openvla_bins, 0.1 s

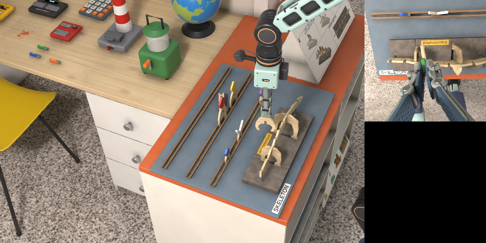R 235 -35 1456, 9 68 73, 24 -72 65, 5. Base. Camera 1277, -9 -68 -73

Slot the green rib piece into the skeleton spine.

134 130 126 129 137 137 0 128 128 128
